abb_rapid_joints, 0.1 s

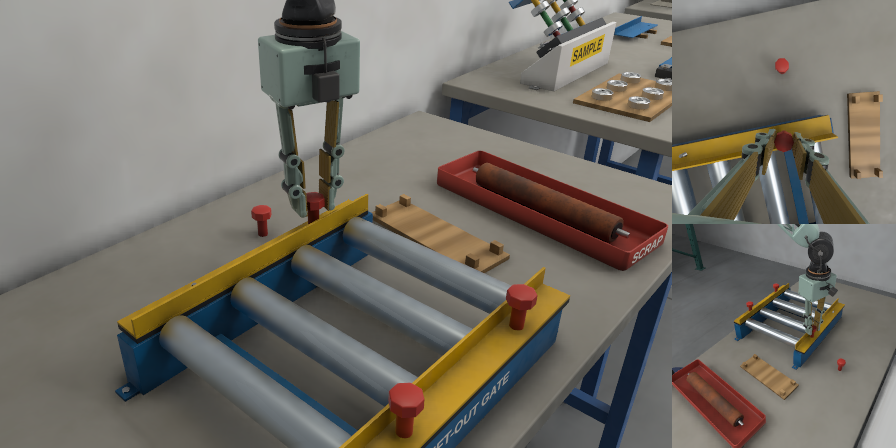R joints -26 50 81 0 49 45, 846 398 149, 0 0 -100, -33 -94 0, 33. Torso joints 151. Base. Camera 224 1004 611, 59 -62 -51, -73 -69 -1
MoveAbsJ [-26.0,49.9,81.4,0.2,48.8,45.1], vmax, fine, tool0;
g_MoveTo 33.4;
Set_torso [151.1];
Set_base [0.0,0.0,0.0];

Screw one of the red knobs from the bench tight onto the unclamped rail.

MoveAbsJ [-26.0,49.8,81.4,0.2,48.8,66.0], vmax, fine, tool0;
g_MoveTo 0.4;
Set_base [-0.1,-0.2,0.0];
